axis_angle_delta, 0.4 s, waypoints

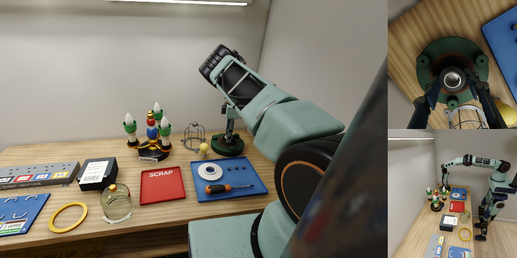R 674 -114 70, 1 0 -100, -97 25 -1, 53. Base. Camera -87 187 580, 85 -13 -51, -14 -99 2

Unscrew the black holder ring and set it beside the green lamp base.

position: 0.0 0.0 0.0; rotation: 0.00 0.00 1.00 51.4; gripper: 4.8
base: 0.0 0.0 0.0
